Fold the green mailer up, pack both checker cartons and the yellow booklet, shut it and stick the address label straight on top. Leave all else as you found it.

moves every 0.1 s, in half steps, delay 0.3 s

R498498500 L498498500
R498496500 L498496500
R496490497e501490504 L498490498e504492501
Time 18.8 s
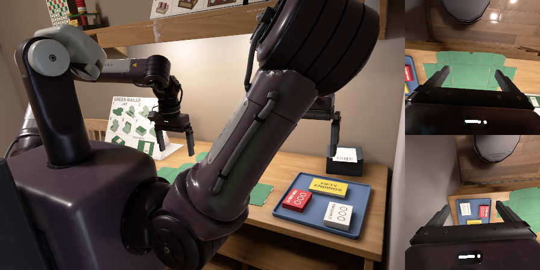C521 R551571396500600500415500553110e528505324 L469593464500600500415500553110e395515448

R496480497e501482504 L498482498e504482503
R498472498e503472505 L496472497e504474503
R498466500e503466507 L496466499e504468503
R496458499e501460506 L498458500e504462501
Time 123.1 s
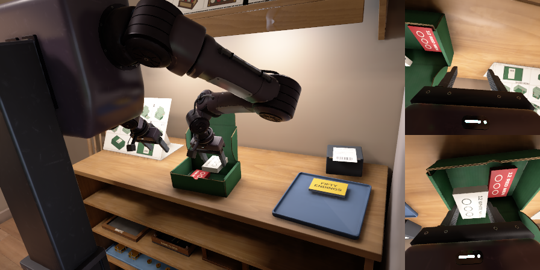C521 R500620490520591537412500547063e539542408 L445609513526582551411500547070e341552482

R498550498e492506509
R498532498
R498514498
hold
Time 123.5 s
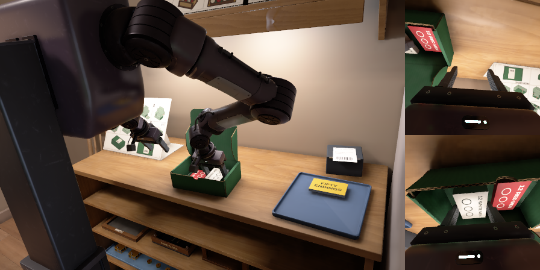C521 R500635490520591537412501547063e537544409 L445609513526582551411500547070e341552482

hold
hold
R500498500500500500515
hold
hold
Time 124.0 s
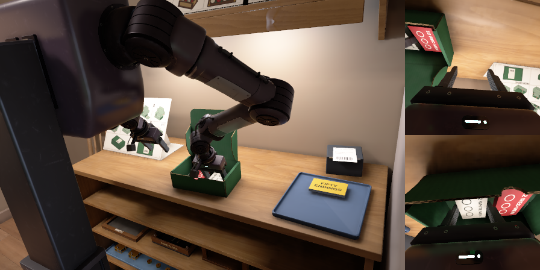C521 R500638490520591537412500547063e536544409 L445609513526582551411500547070e341551482

hold
hold
hold
R497486493
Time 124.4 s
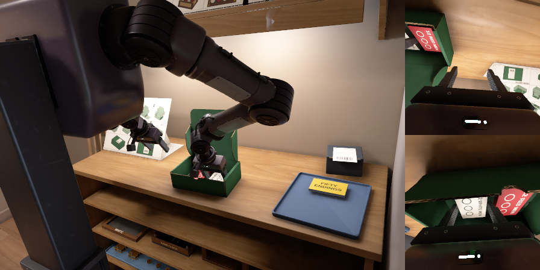C521 R500638490520591537412500547077e536544410 L445609513526582551411500547070e341551482

R493464484
R488442475
R486426469e514490480
R493424464500504500500e514490480
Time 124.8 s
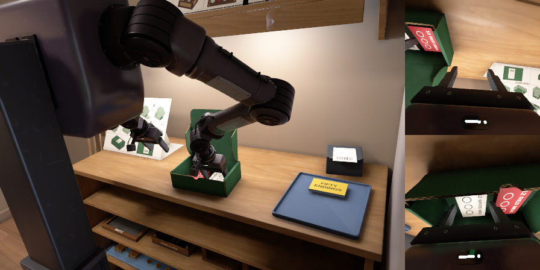C521 R500636489520591537412500547078e536544409 L445609513526582551411500547070e341551482

R511436461500510500500
R535456454500518500500
R559476446500528502500
R574490443500534502500
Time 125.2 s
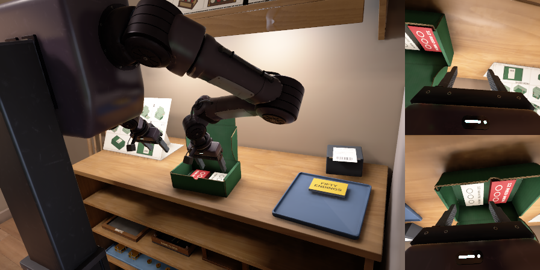C521 R498620483521591537413500549078e539542404 L445609513526582551411500547070e341551482

R577494445498536500500e520478457
R576494451498536500500e517476465
R575496459500536500500e512478468
R573502469500536502500
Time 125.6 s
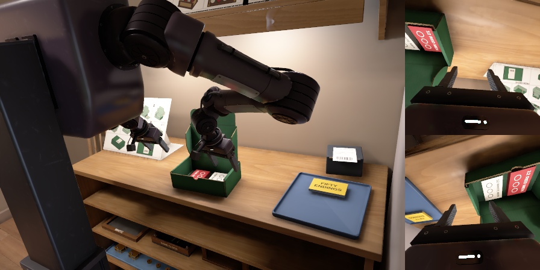C521 R511615471527591532425499567078e543539393 L445609513526582551411500547070e341552482

R571504479500536502500
R568504484498536500500
R567506490498534500500
R564508494500534500500
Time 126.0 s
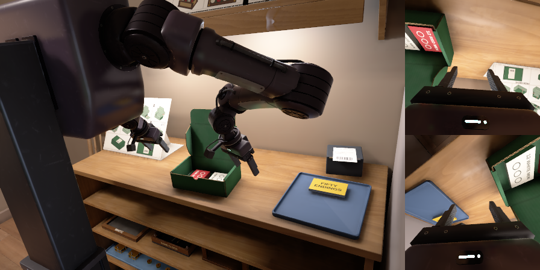C521 R528615463534591523447498585078e546534385 L445609513526582551412500547070e341552481

R564508494500536500500
R566506496500536502500
R568506496500534502500e492516511
R566506496500534500500e482532507
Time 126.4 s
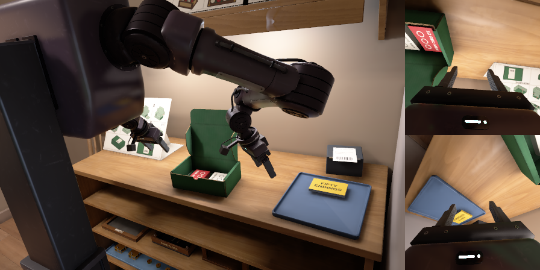C521 R542617461538592514468499595078e546533385 L445609513526582551411500547070e341552481

R564508494500536500500e478538510
R566508494500536500500e479534516
R566508494500536500500e483526525
R564508494500534500500e488516530
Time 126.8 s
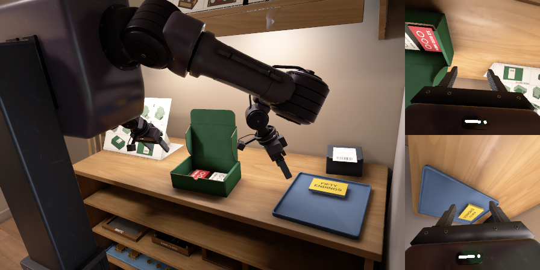C521 R559619461539592501499499600078e544537387 L445609513526582551411500547070e341552482

R566506496500534500500e491510537
R566504496500536500500e488512541
R566504496500536500500e486514544
R558506495500532500500e488510543
